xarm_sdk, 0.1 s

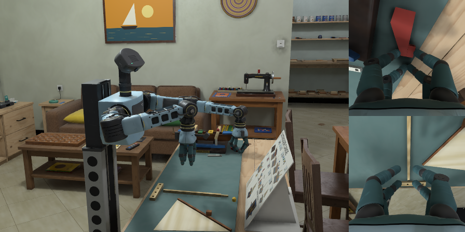R 435 -339 159, 0 1 -100, -3 -100 -1, 23, tips 19 -19 131, 19 19 131, -19 20 131, -19 -20 131. L 633 230 26, 0 0 -100, 92 40 0, 24, tips 19 20 130, 19 -20 130, -19 -5 131, -19 7 131. Base. Camera 682 -1753 687, -20 95 -23, 98 20 -2
right.set_servo_cartesian([434.8, -338.5, 159.2, -179.6, 0.2, -1.4])
right.set_gripper_position(172)
right.move_thumb(18.6, -19.3, 131.0)
right.move_index(18.6, 19.5, 131.1)
right.move_middle(-18.6, 19.6, 131.0)
right.move_ring(-18.6, -19.5, 131.0)
left.set_servo_cartesian([632.8, 230.2, 26.0, -179.8, 0.0, 113.4])
left.set_gripper_position(184)
left.move_thumb(18.9, 20.3, 130.5)
left.move_index(18.6, -20.1, 130.5)
left.move_middle(-18.6, -4.7, 131.0)
left.move_ring(-18.6, 7.3, 130.6)
base.move(0.0, 0.0, 0.0)

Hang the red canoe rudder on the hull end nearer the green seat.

right.set_servo_cartesian([434.9, -338.8, 159.1, -179.6, 0.2, -1.4])
right.set_gripper_position(173)
right.move_thumb(18.6, -19.2, 131.0)
right.move_index(18.6, 20.0, 131.0)
right.move_middle(-18.6, 19.2, 130.9)
right.move_ring(-18.6, -19.6, 130.9)
left.set_servo_cartesian([632.8, 230.1, 26.0, -179.8, 0.0, 113.4])
left.set_gripper_position(62)
left.move_thumb(18.9, 10.7, 128.0)
left.move_index(18.6, -6.1, 126.2)
left.move_middle(-18.6, 10.1, 123.8)
left.move_ring(-18.6, -6.2, 124.6)
base.move(0.0, 0.1, 0.0)
